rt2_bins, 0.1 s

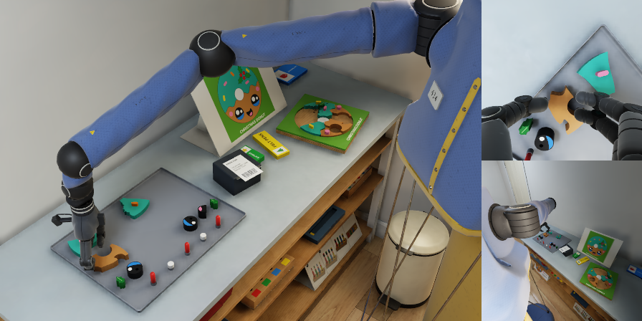R 997 -212 51, -1 -1 -100, -18 -98 2, 42, tips 0 -33 158, 15 31 160, -15 32 160. Camera 851 949 1276, -18 -76 -63, -98 22 1

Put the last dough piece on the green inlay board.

0 128 128 126 128 128 128 184 128 128 128 128 128 128 128 128 128
